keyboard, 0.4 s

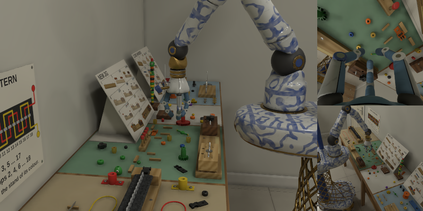R 70 395 1264, 0 100 3, -9 -3 100, 30, tips 0 -23 147, 20 12 147, -20 11 147. Base. Camera 503, 0 27 96, 100 1 0

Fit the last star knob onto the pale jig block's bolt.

> a83 f3 s37 i1 q35 l1 x1
